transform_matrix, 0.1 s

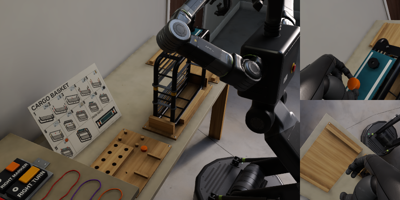R 431 -348 392, 79 8 -61, -61 -6 -79, 41, tips 15 19 124, 24 75 125, 6 75 125, -10 40 66, -21 39 60. L 396 39 436, 0 1 -100, -94 33 0, 15, tips 15 -26 124, 15 -66 125, 7 -45 63, -10 -43 56, -22 -42 51. Base. Camera -310 1408 1180, 44 -67 -60, -83 -55 0
right matrix: 0.098 -0.611 0.786 0.431 -0.995 -0.060 0.077 -0.348 0.000 -0.789 -0.614 0.392; gripper: 0.041; thumb: 0.015 0.019 0.124; index: 0.024 0.075 0.125; middle: 0.006 0.075 0.125; ring: -0.010 0.040 0.066; little: -0.021 0.039 0.060
left matrix: -0.330 -0.944 -0.001 0.396 -0.944 0.330 0.005 0.039 -0.005 0.003 -1.000 0.436; gripper: 0.015; thumb: 0.015 -0.026 0.124; index: 0.015 -0.066 0.125; middle: 0.007 -0.045 0.063; ring: -0.010 -0.043 0.056; little: -0.022 -0.042 0.051
base: 0.000 0.000 0.000

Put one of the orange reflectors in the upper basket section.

right matrix: 0.098 -0.610 0.786 0.431 -0.995 -0.059 0.079 -0.348 -0.002 -0.790 -0.613 0.391; gripper: 0.042; thumb: 0.015 0.018 0.125; index: 0.024 0.075 0.126; middle: 0.006 0.076 0.125; ring: -0.010 0.041 0.066
left matrix: -0.288 -0.958 0.003 0.402 -0.958 0.288 0.000 -0.024 0.000 -0.003 -1.000 0.435; gripper: 0.000; thumb: 0.016 -0.035 0.122; index: 0.017 -0.057 0.123; little: -0.021 -0.042 0.051
